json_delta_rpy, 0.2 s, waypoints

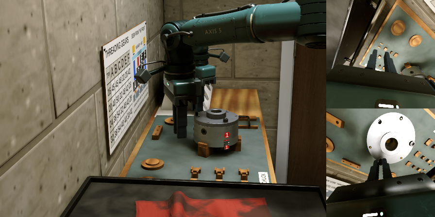R 515 1 139, 0 -1 -100, -68 73 0, 11. L 527 280 168, 0 0 -100, 36 -93 0, 21. Base. Camera 406 1196 505, 16 -94 -30, -99 -16 -3

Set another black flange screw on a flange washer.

{"right": {"position": {"x": 0.0, "y": 0.0, "z": -1.7}, "grip": 0.00}, "left": {"position": {"x": 0.0, "y": -0.2, "z": 0.1}}, "base": {"forward": -0.1, "left": 0.1, "turn_left": 0.0}}
